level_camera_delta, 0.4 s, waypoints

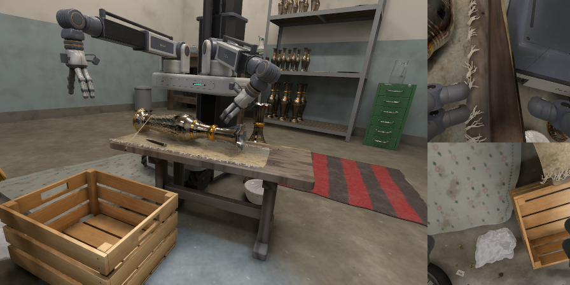R -499 88 847, 0 100 0, 80 0 -60, 126, tips 0 -75 146, 12 74 147, -12 74 147. L 66 166 904, -50 77 38, 47 -13 87, 52, tips 0 35 132, 12 -34 133, -12 -34 133. Camera 593, 2 29 96, 100 -6 0

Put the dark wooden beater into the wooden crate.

R500500499 L452582543500500500499t500500501i500500500m500500500
